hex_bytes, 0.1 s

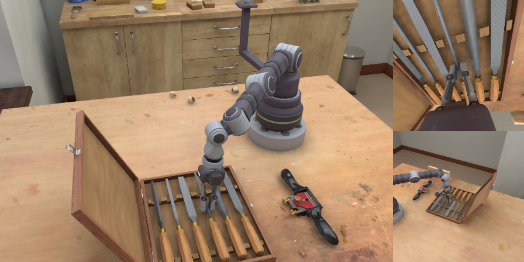R 25 618 608, -8 99 -9, 97 10 23, 7. Camera 648, 0 56 83, 100 0 0

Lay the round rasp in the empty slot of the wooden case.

800800800800800800FFA
